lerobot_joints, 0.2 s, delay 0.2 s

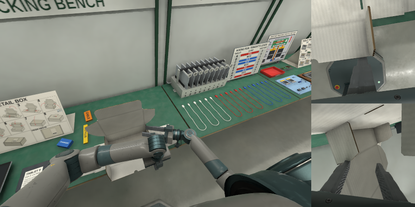R joints -4 20 -9 96 105 -49 117, 540 -114 101, 51 86 -7, -77 49 42, 61. L joints 48 2 -93 104 48 -96 101, 347 -112 24, 0 0 -100, 1 -100 0, 0. Torso joints 825. Base. Camera 126 -28 772, 66 -24 -72, -34 -94 0
{"right_j1.pos": -3.7, "right_j2.pos": 20.3, "right_j3.pos": -8.5, "right_j4.pos": 96.2, "right_j5.pos": 104.6, "right_j6.pos": -49.3, "right_j7.pos": 117.3, "right_grip.pos": 47, "left_j1.pos": 48.0, "left_j2.pos": 2.3, "left_j3.pos": -93.3, "left_j4.pos": 104.1, "left_j5.pos": 48.3, "left_j6.pos": -95.6, "left_j7.pos": 101.4, "left_grip.pos": 0, "t1.pos": 825.1, "forward.pos": 0.0, "left.pos": 0.0, "turn_left.pos": 0.0}

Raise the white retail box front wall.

{"right_j1.pos": -3.3, "right_j2.pos": 20.5, "right_j3.pos": -9.2, "right_j4.pos": 95.3, "right_j5.pos": 103.9, "right_j6.pos": -49.1, "right_j7.pos": 118.7, "right_grip.pos": 49, "left_j1.pos": 50.1, "left_j2.pos": 8.1, "left_j3.pos": -88.0, "left_j4.pos": 108.9, "left_j5.pos": 50.3, "left_j6.pos": -89.5, "left_j7.pos": 97.3, "left_grip.pos": 0, "t1.pos": 824.1, "forward.pos": -0.1, "left.pos": 0.1, "turn_left.pos": 0.0}
